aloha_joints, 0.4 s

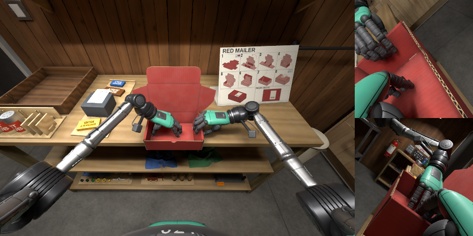R joints 27 26 -21 75 98 -80 -84, 469 -99 907, 0 50 -87, 0 87 50, 16, tips 15 31 124, 20 61 125, 4 62 125, -13 63 121, -28 64 109. L joints 37 23 -40 83 65 -76 -58, 481 53 878, 6 4 -100, -1 100 4, 96, tips 15 11 123, 21 -104 125, 4 -110 125, -13 -105 122, -28 -103 103. Torso joints 345. Base. Head 0 45. Camera 97 0 1402, 68 0 -73, 0 -100 0
[0.652, 0.393, -0.704, 1.447, 1.141, -1.327, -1.019, 1.00, 0.015, 0.011, 0.123, 0.021, -0.104, 0.125, 0.004, -0.110, 0.125, -0.013, -0.105, 0.122, -0.028, -0.103, 0.103, 0.478, 0.454, -0.375, 1.311, 1.709, -1.397, -1.459, 0.17, 0.015, 0.031, 0.124, 0.020, 0.061, 0.125, 0.004, 0.062, 0.125, -0.013, 0.063, 0.121, -0.028, 0.064, 0.109, 0.345, 0.000, 0.000, 0.000, -0.001, 0.785]

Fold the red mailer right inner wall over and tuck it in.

[0.659, 0.388, -0.720, 1.427, 1.123, -1.336, -1.016, 0.91, 0.015, 0.010, 0.124, 0.021, -0.104, 0.125, 0.004, -0.099, 0.127, -0.013, -0.105, 0.122, -0.028, -0.103, 0.103, 0.547, 0.489, -0.512, 1.432, 1.482, -1.353, -1.235, 0.17, 0.015, 0.029, 0.124, 0.021, 0.063, 0.125, 0.004, 0.063, 0.125, -0.013, 0.064, 0.121, -0.028, 0.066, 0.109, 0.345, 0.000, 0.000, 0.000, -0.003, 0.785]
